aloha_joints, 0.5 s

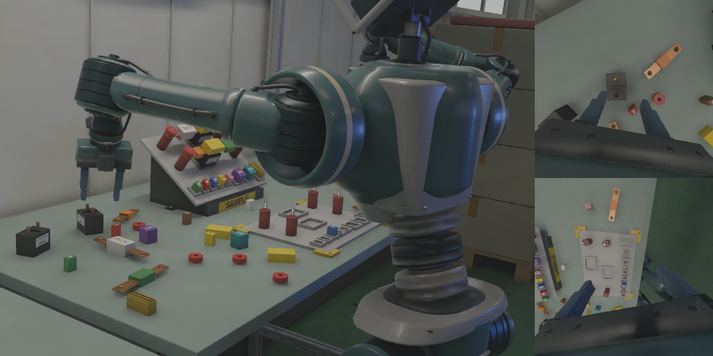R joints 118 73 -93 120 -71 106 -72, 348 -315 261, 0 0 -100, -85 -53 0, 110. L joints 99 35 -112 72 -84 64 13, 614 238 88, 23 -4 -97, -38 -92 -6, 58. Torso joints 371. Base. Camera -612 906 480, 71 -67 -24, -67 -74 7
[1.719, 0.614, -1.953, 1.255, -1.470, 1.119, 0.234, 0.53, 2.066, 1.273, -1.623, 2.092, -1.232, 1.859, -1.261, 1.00, 0.371, 0.000, 0.000, 0.000]

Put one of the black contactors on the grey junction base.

[1.690, 0.617, -1.949, 1.204, -1.477, 1.077, 0.439, 0.53, 2.066, 1.273, -1.623, 2.092, -1.232, 1.859, -1.261, 1.00, 0.371, 0.000, 0.000, 0.000]
